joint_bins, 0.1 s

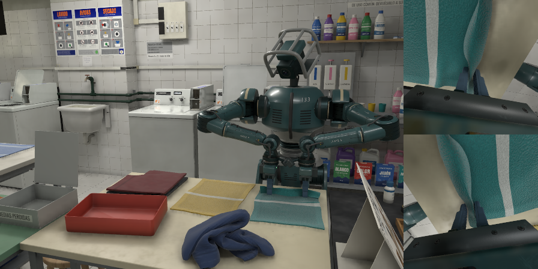R joints 84 26 -102 109 81 -78 -5, 381 -58 839, -1 -1 -100, 100 -1 -1, 19. L joints 84 31 -103 113 80 -78 -5, 371 84 839, -1 1 -100, -100 -1 1, 14. Torso joints 372. Base. Camera 1801 116 1397, -93 -31 -22, -31 95 -2

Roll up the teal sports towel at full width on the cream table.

128 129 129 128 129 129 126 23 128 128 129 126 131 128 125 25 128 128 128 128
